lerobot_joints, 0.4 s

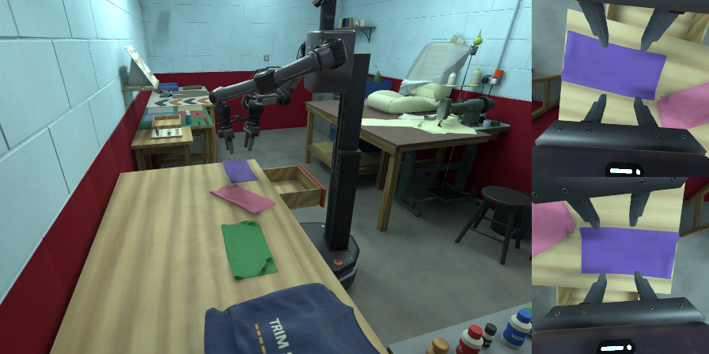R joints 28 8 -49 85 -76 -69 103, 442 31 942, 23 9 -97, 35 -94 0, 50. L joints 69 9 -90 48 -77 -7 -32, 535 68 941, -12 -5 -99, -35 94 0, 50. Torso joints 911. Base. Camera 437 1537 1463, -6 -90 -42, -100 6 0
{"right_j1.pos": 28.1, "right_j2.pos": 8.1, "right_j3.pos": -48.6, "right_j4.pos": 84.7, "right_j5.pos": -75.6, "right_j6.pos": -69.4, "right_j7.pos": 102.7, "right_grip.pos": 45, "left_j1.pos": 69.4, "left_j2.pos": 8.8, "left_j3.pos": -89.9, "left_j4.pos": 47.9, "left_j5.pos": -77.4, "left_j6.pos": -6.8, "left_j7.pos": -31.5, "left_grip.pos": 45, "t1.pos": 910.7, "forward.pos": 0.0, "left.pos": 0.0, "turn_left.pos": 0.0}

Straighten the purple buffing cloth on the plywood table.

{"right_j1.pos": 27.9, "right_j2.pos": 8.4, "right_j3.pos": -48.3, "right_j4.pos": 85.1, "right_j5.pos": -75.8, "right_j6.pos": -69.3, "right_j7.pos": 102.8, "right_grip.pos": 45, "left_j1.pos": 69.4, "left_j2.pos": 8.7, "left_j3.pos": -89.9, "left_j4.pos": 48.1, "left_j5.pos": -77.5, "left_j6.pos": -7.0, "left_j7.pos": -31.2, "left_grip.pos": 45, "t1.pos": 910.7, "forward.pos": 8.1, "left.pos": 48.0, "turn_left.pos": -7.7}
